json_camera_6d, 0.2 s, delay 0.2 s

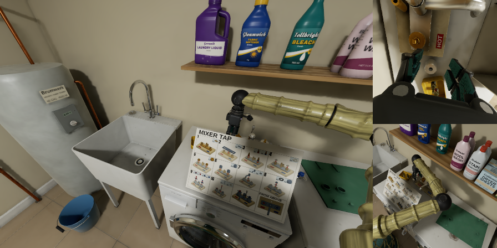R 276 61 788, 1 83 55, -52 48 -71, 63. Base. Camera 1474, 0 -83 -56
{"arm": {"position": [0.276, 0.061, 0.788], "rotation": [0.853, 0.283, -0.438, -0.521, 0.477, -0.708], "gripper": 0.063}, "base": [0.000, 0.000, 0.000]}

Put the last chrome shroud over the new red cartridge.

{"arm": {"position": [0.226, 0.089, 0.842], "rotation": [0.929, 0.204, -0.308, -0.369, 0.518, -0.771], "gripper": 0.063}, "base": [0.000, 0.000, 0.000]}
